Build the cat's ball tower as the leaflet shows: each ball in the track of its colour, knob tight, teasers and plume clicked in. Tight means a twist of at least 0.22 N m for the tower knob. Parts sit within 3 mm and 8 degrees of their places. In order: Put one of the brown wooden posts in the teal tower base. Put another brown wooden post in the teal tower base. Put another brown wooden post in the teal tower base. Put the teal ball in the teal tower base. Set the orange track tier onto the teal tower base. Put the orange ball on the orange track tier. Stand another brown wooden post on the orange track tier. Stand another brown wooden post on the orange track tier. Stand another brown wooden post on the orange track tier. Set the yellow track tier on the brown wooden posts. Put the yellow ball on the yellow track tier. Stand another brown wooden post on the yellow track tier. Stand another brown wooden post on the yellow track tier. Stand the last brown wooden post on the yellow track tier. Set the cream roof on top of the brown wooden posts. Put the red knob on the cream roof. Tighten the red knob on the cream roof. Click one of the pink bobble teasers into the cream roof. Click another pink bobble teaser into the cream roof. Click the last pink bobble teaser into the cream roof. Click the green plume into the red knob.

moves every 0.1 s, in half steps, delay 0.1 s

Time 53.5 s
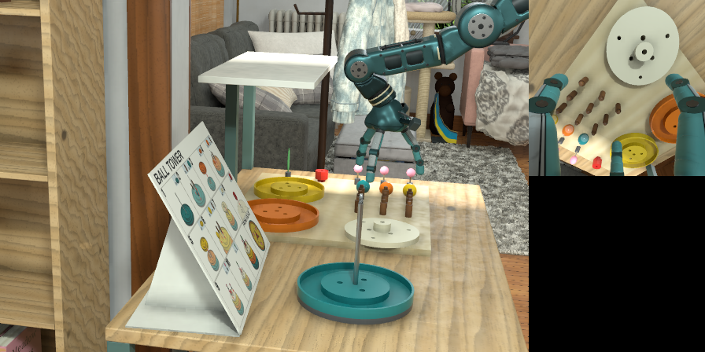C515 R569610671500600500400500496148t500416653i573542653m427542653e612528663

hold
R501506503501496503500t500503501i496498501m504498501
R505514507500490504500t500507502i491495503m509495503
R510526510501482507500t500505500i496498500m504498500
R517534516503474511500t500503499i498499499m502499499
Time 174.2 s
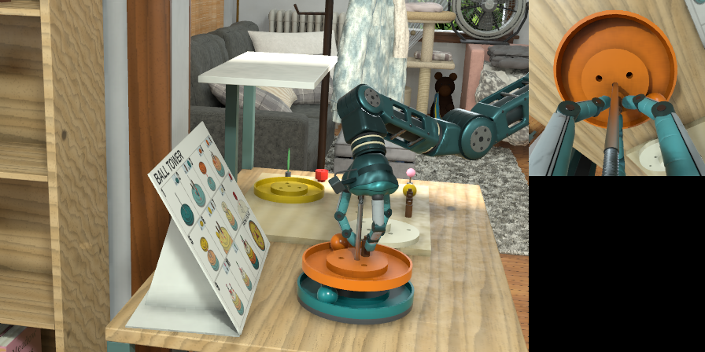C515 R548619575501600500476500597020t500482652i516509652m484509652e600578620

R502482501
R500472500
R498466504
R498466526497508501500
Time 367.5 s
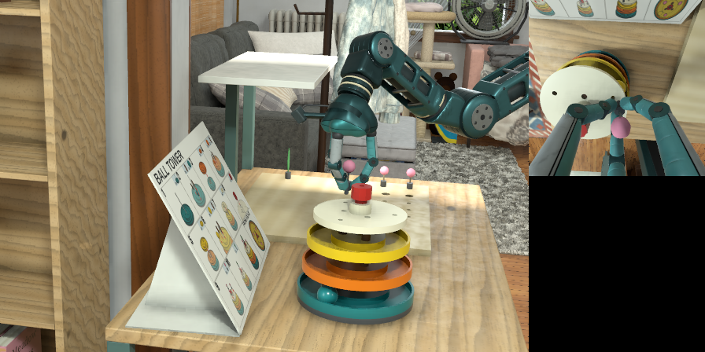C515 R539595585501600500557499582009t500491652i512507652m487508653e601568624

R499500502499500502500t499505497i484497492m518492490
R499500502t499505498i484497492m519492490
R500500500500500500500t499505498i484497492m519492489
R496504495503500495500t499505498i484497492m521491488
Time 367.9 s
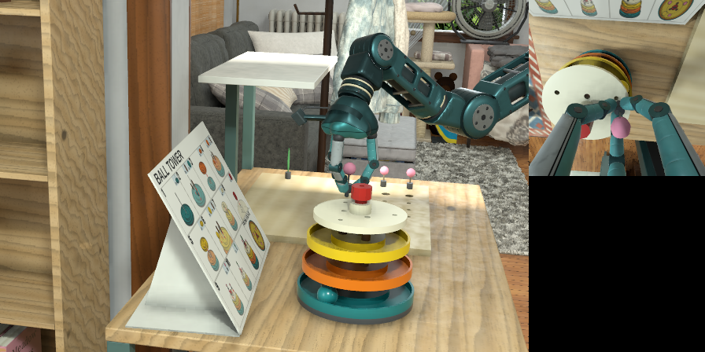C515 R539595584500600500556500583009t500491652i513507652m487508653e601568623

R492508494505500491500t499505497i484497492m521491487
R494510494t499505497i484497492m521491488
R498508499i483497492m521492488
Rt499505498i483497492m520492489
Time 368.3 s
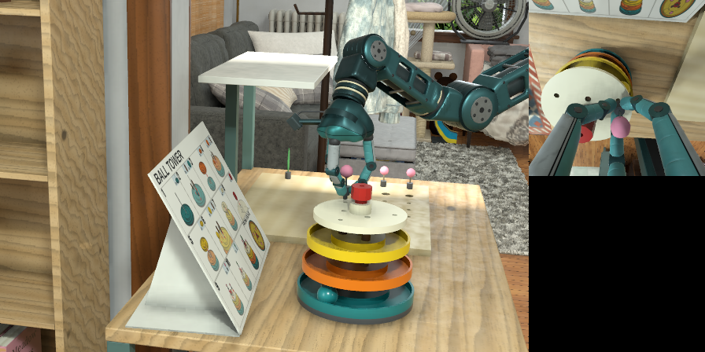C515 R538596583504600502556496583010t500490652i513507652m487508653e600564622

Rt499505498i483497492m520492489
R500500500t499505498i483497492m520492488
Rt499505498i483497492m521492488
Rt499505498i483497492m521492488
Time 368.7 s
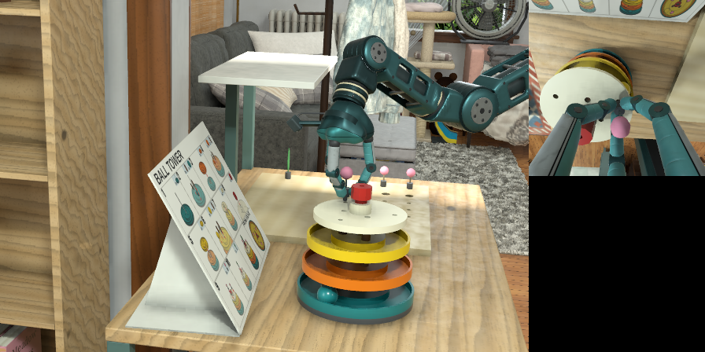C515 R538597583504600502556496583010t500490652i513507652m487508653e600565622

R501504498499500497500t499505498i483497492m521492488
R501508498t499505498i483497492m521492488
R500510500t499504498i483497492m521492488
R500512500t499504498i483497492m521492488
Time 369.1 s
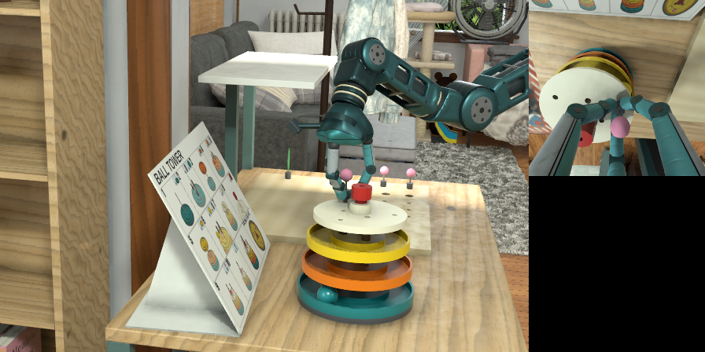C515 R538598583505600502556496583010t500490652i513507652m487508653e600564622

R500510500t499504498i483497492m521492488
R500508500t499504498i483497492m521493488
R500506500t499504498i483497492m521493488
R500506500t499504498i483497492m521493488
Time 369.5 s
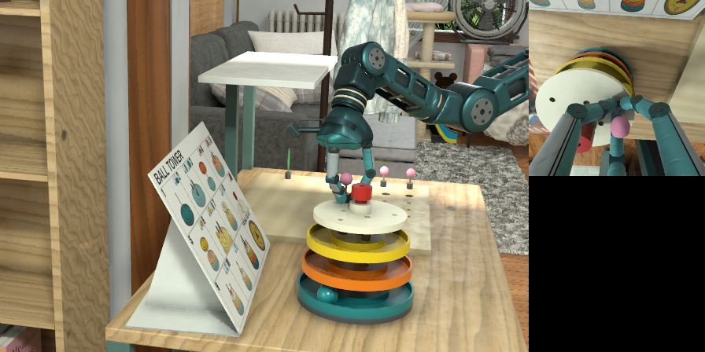C515 R538600583505600502556496583010t500490652i513507652m487508653e600565623

R500506500t499506497i481496490m522492487
Rt499507496i480495489m524491485
Rt499509496i478495488m525490485
Rt499508496i478495488m525491484
Rt499508496i478495488m525491484
R500502500t499508496i478495488m525491484
R500498500t499508496i478495488m525491484
Rt499508496i478495488m525491484
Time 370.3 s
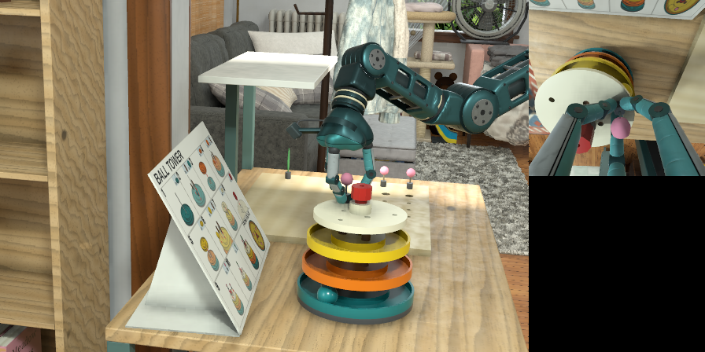C515 R538600583505600502556496583009t500491652i512507652m487507653e600566623

Rt499507496i478495488m525491484
R500498500t499507496i478496488m526491484
Rt499507496i478496488m526491484
Rt499506498i484495492m520492489
Rt500502500i494499498m507498497
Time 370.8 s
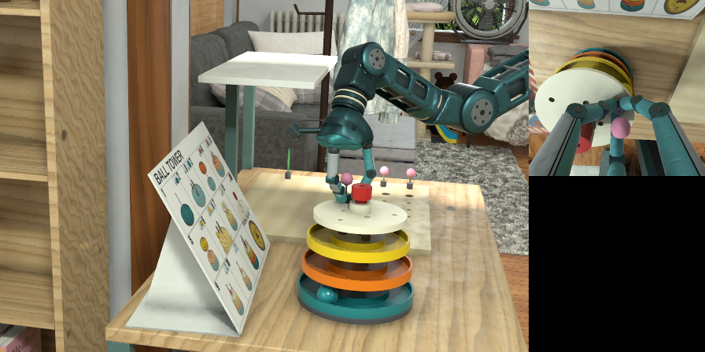C515 R538600583505600502556496583009t500491652i512507652m487507653e600566623

R500500500t500499500i501500500m499500500
hold
Rt500498499i501501499m499501499
Rt500497499i502501499m499501499
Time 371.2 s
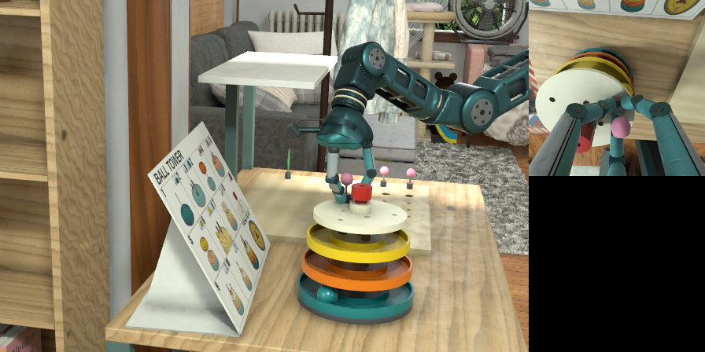C515 R538600583505600502556496583013t500489652i514508652m485509653e600566623

Rt500498500
R500500500
Rt500496500i501501500m499501500
R500492500t500490501i507504501m494503500
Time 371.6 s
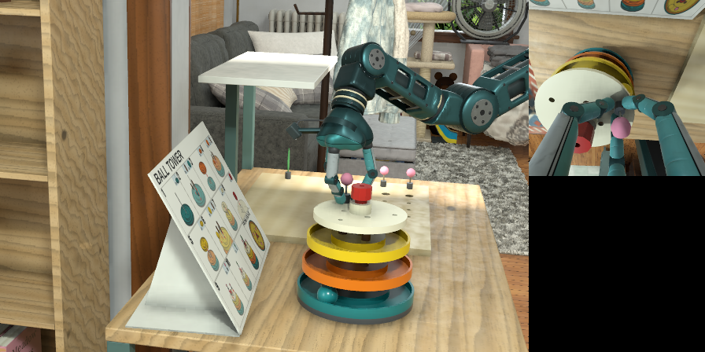C515 R538600583505600502556496583016t500487652i516509651m484509652e600566623

R500484500t500489501
R500470500i505503501
R500460500t500496500
R500452500
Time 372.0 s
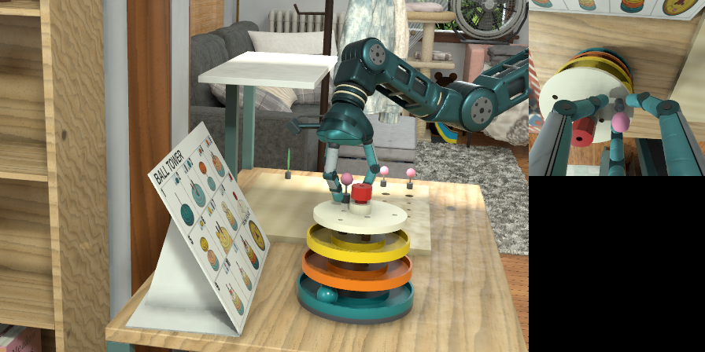C515 R538597583505600502556496583032t500476653i522512652m479512652e600564622

R500450500
R501458519498504499500
R502474544498510499500
R503490570499514497500
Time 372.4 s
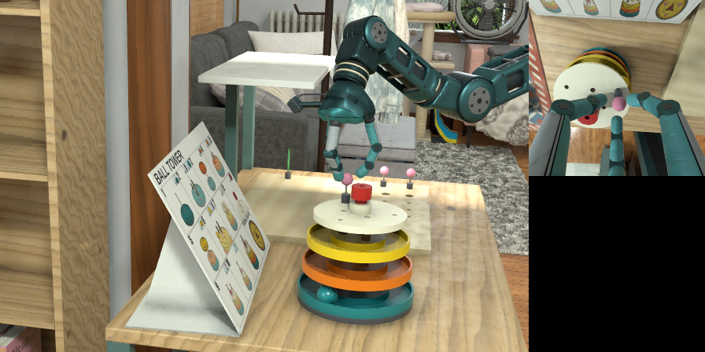C515 R538587584505600501557496582034t500475652i522513652m478512652e598560622

R506500582497516496500
R514512593498518495500
R518522602501520494500
R522530607501520494500
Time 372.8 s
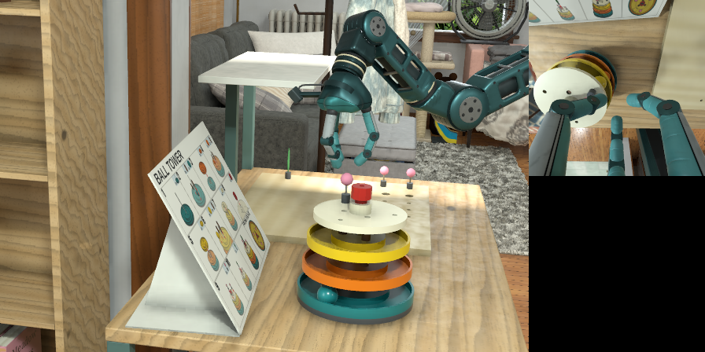C515 R539587600507600499565496576034t500475652i522513652m478512652e598567631

R524534608501520494500
R527536607501520494500
R528538605503520495500
R528538605503520495500
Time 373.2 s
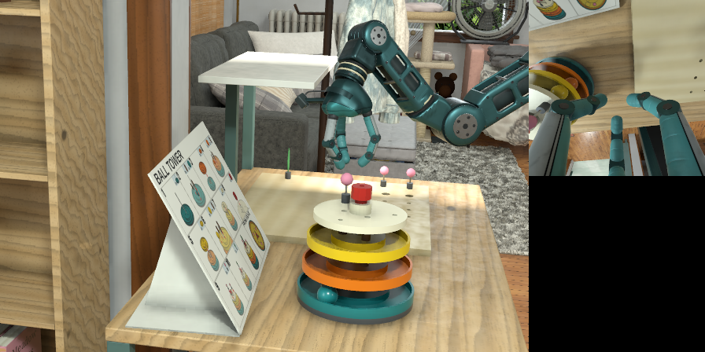C515 R544593622511599498576494565034t500475652i522513652m478512652e601578643

R528538605502522496500
R529536606502522496500
R532534606504522497500m499500500
R531530607503520499500
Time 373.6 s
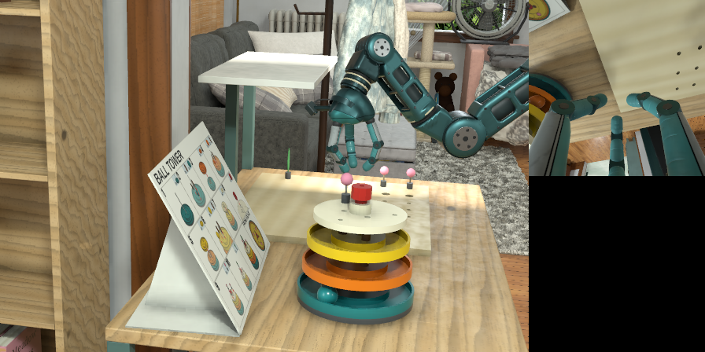C515 R550601644513599497584491553034t500475652i522513652m478512652e607586655

R531528607503522499500
R531526607503522499500
R531526607504522500500
R533524608504522502500
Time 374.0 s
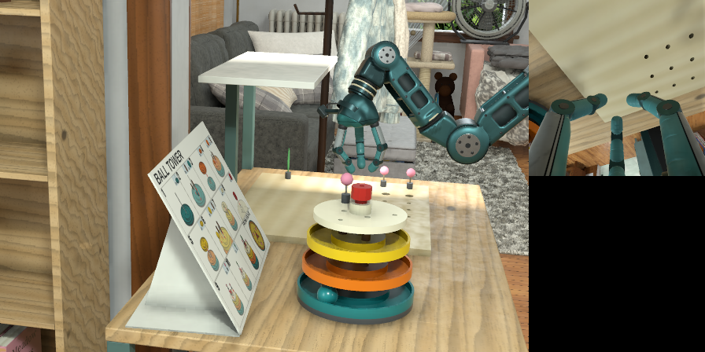C515 R556607666513599496592490539034t500475652i522513652m478513652e614592666

R533522608504522502500t500499500
R535520609504524502500
R535520609506524501500
R536520607506524501500
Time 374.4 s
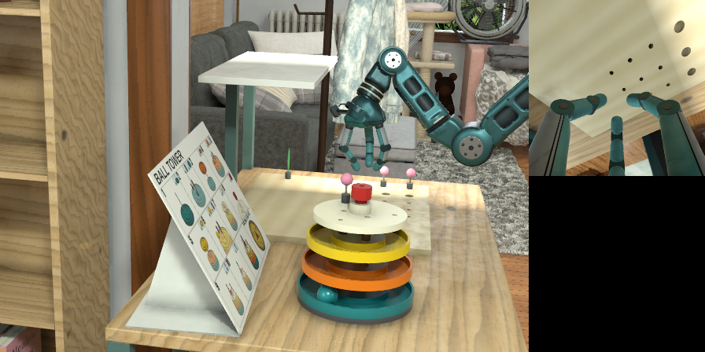C515 R563612688510599496597491523035t500474652i522513652m478513652e621595676

R537522606505524503500
R538522607505524503500
R541520606505524503500
R541522606505524503500
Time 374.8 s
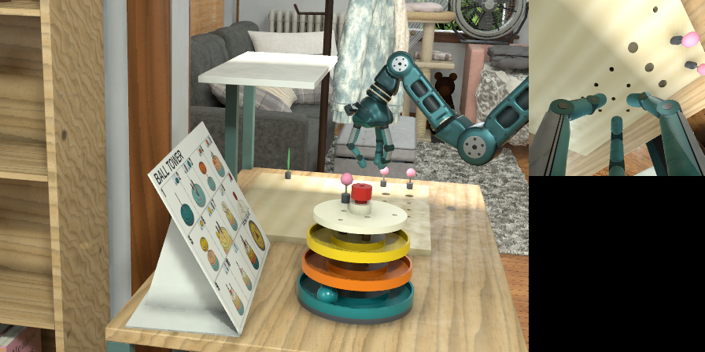C515 R570616711508600498599492506035t500474652i522513652m478513652e627597684

R540524603506526506500
R538526595506524506500
R534526584506524506500
R527530569504520505500
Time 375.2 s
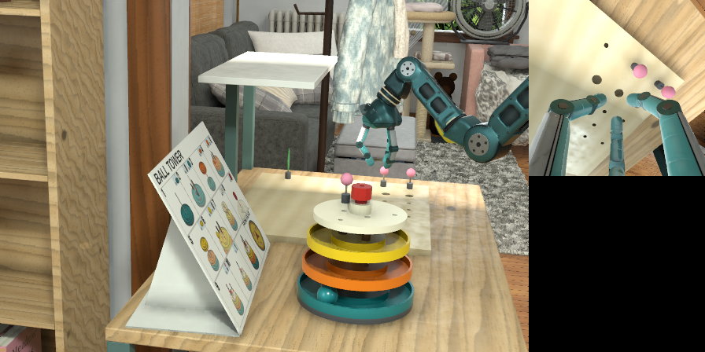C515 R578621732505600500599495488035t500474652i522513652m478513652e634597691

R519534553502518505500
R511536535500514504500
R504534518500510504500
R499522506501506503500
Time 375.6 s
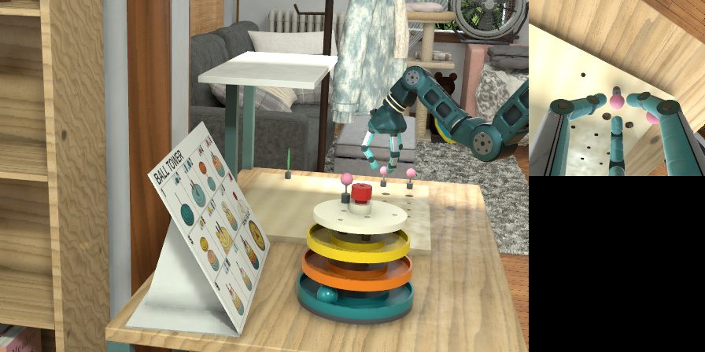C515 R583628744502600500597498475035t500474652i522513652m478513652e638598694

R499508502
R500500500
R500500500500500500500
R500500500
hold
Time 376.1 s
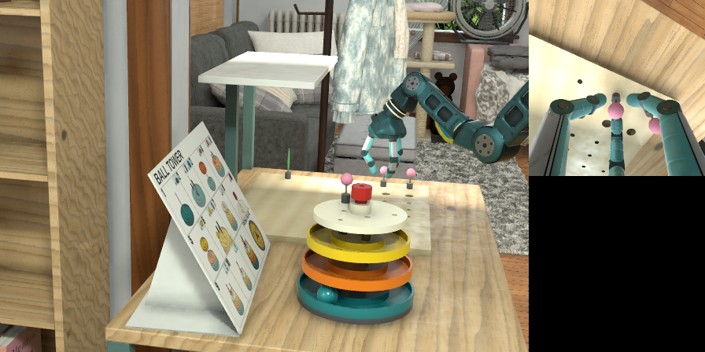C515 R582631745500600500596500472035t500474652i522513652m478513652e639598693

R499508497
R499520497
R499528497
R499526497t500501500i499500500m501500500
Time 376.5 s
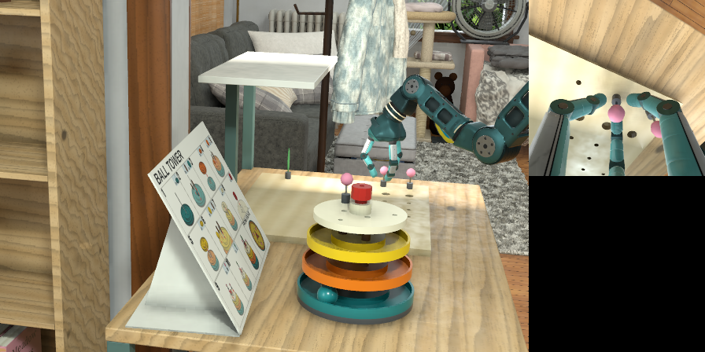C515 R582633745500600500596500472035t500474652i522513652m478513652e639599693

R499522497t500505500i496498500m504498500
R500516500
R500510500t500505500i496498500m504498500
Rt500505500i496498500m504497500
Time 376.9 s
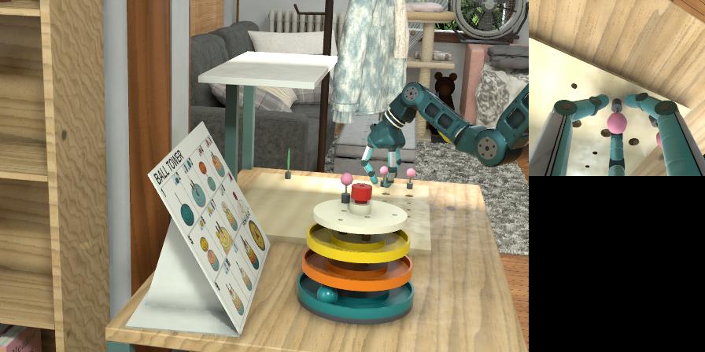C515 R582638744501600500596499472027t500478652i519511652m481511652e640600691

R500500500t500505500i496498500m504498500
Rt500505500i496498500m504497500
Rt500505500i496497500m504497500
Rt500505500i496497500m504497500
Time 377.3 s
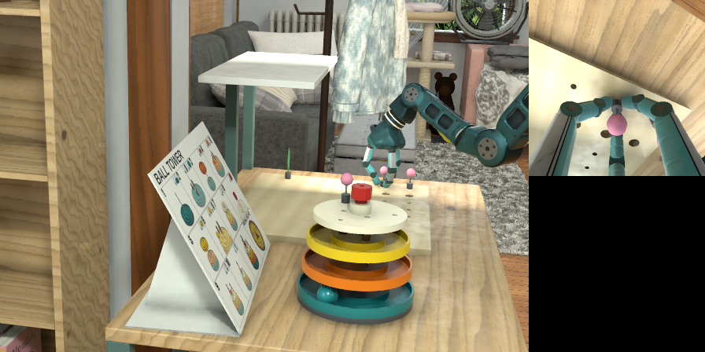C515 R582638744500600500596500472017t500484652i515509653m485509653e640600691

Rt500505500i495497500m505497500
Rt500501499i498499499m502499499
Rt500507496i491495495m509495495
Rt500513493i484491490m515491490
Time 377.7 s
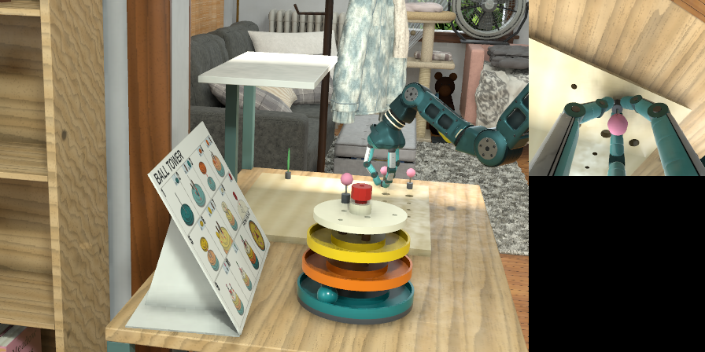C515 R582638744500600500596500472013t500486653i513508653m487507653e640600691

Rt500516491i481489487m519489487
Rt500514493i482490489m517490489
Rt500510495i487492492m512493493
R500494500
